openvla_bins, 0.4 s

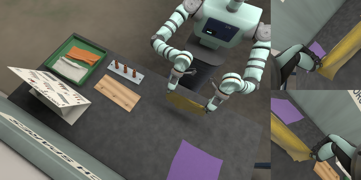R 199 6 907, -2 42 91, -51 78 -37, 0, tips 14 28 104, 18 39 104, 6 39 104. L 385 108 865, -2 42 91, 51 -77 37, 0, tips 14 -28 104, 18 -40 105, 3 -37 105. Base. Camera 1028, 2 -42 -91

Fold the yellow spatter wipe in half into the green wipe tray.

128 128 128 128 128 128 0 128 128 128 128 128 128 128 128 128 128 128 128 128 128 128 0 128 128 128 128 128 128 128 128 128 133 36 128
